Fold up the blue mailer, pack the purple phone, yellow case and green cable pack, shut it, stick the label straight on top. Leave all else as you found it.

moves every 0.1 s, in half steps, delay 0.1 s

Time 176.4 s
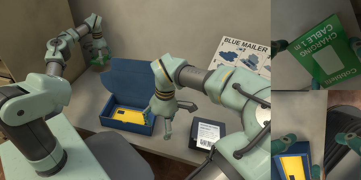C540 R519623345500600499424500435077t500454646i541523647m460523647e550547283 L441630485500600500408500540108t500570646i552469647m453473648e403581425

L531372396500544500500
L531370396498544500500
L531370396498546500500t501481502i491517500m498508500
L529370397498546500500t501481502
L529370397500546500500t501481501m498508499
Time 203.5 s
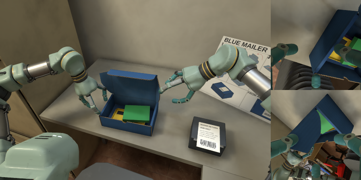C540 R529610371438576520495522403072t500456647i539522646m462522646e591577294 L450628382528596503568478570075t500546646i539477646m460478647e367585352

R442578464491472428500 L470396573488498445500
R435578485487474441500 L496400596480504444500
R450572493488480459500 L531404601485512452500e554486537
R471566494493488477500 L560404594494516462500
R491556493 L584406589506520471500
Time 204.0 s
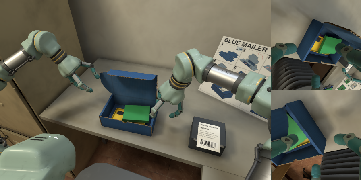C540 R519627364475596508520513403072t500456647i539522646m462522646e577569304 L448606398560580496558461572077t500547646i540477646m460477647e370584354

R497546494 L593410583511520476500
R499540496 L583426571512516482500
R498534498t500499500 L565442555510512484500
R500528498 L537464533
hold
